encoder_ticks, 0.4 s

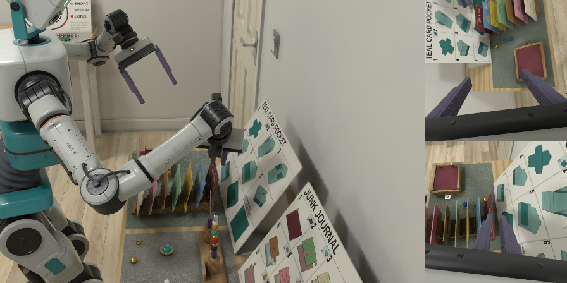R joints 24 65 2 94 -83 94 -44, 472 -388 181, 31 53 -79, 84 -55 -4, 17. L joints 70 25 -49 121 -109 91 -30, 428 -25 253, 32 -54 -78, -83 24 -50, 112. Torso joints 341. Base. Camera -60 -1413 865, 39 79 -48, 90 -43 2
2325,2788,2066,3121,1104,3116,1548,17,2843,2328,1485,3428,808,3088,1711,112,341,0,0,2048

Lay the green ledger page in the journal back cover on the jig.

2490,2897,1830,3143,1256,3251,1550,17,2927,2200,1271,3429,553,3149,1715,112,340,0,0,2048
